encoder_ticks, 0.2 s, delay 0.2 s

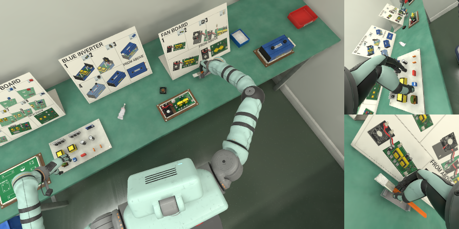R joints 77 71 -100 66 108 -31 25, 602 -458 45, -6 3 -100, 100 -7 -6, 7, tips 13 28 105, 19 47 106, 5 48 105. L joints -2 67 20 113 123 -93 -7, 380 400 151, 0 0 -100, -64 77 0, 49, tips 13 -8 105, 18 -70 106, 3 -70 106. Torso joints 258. Base. Camera 83 -30 1177, 29 -12 -95, -42 -91 -1
2927,2858,913,2799,3277,1700,2327,7,13,28,105,19,47,106,5,48,105,2031,2816,2278,3331,3443,985,1966,49,13,-8,105,18,-70,106,3,-70,106,258,0,0,2048

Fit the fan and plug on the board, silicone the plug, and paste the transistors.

2894,2833,929,2762,3287,1722,2293,0,16,44,99,18,35,101,5,44,103,2031,2816,2277,3330,3443,985,1966,49,13,-8,105,18,-70,106,3,-70,106,258,0,0,2048
